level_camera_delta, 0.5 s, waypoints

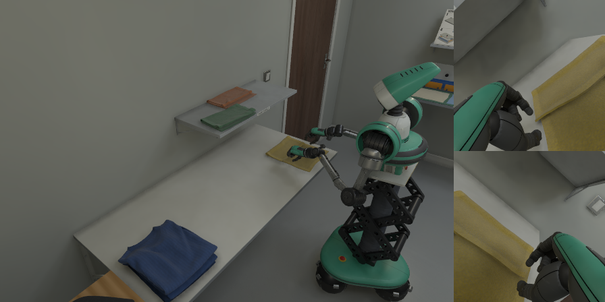R 539 1117 1905, -38 89 26, -74 -46 49, 14, tips 15 26 124, 15 67 125, 7 43 74, -10 40 66, -21 39 60. L 385 1115 1698, -33 88 33, 63 47 -62, 15, tips 15 -26 124, 15 -68 125, 7 -43 74, -10 -40 66, -22 -39 60. Base. Camera 1170, -1 53 85, 100 2 0

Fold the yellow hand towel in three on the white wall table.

R511496492497500495513t500491500i500509500m500500499r500500499l500500500 L511497491495500495513t500509500i500492500m500500500r500500499l500500499
